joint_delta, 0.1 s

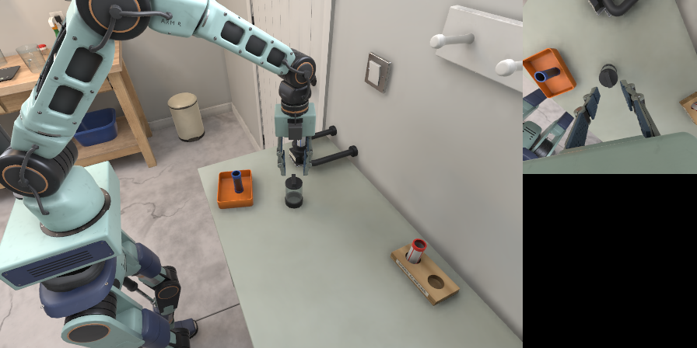R joints 17 39 20 91 -15 54 -57, 569 -25 154, -1 0 -100, 91 -41 -1, 49. Torso joints 441. Base. Camera 304 -581 697, 21 71 -67, 93 -36 -8

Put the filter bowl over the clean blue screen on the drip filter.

R495506498501498493505479
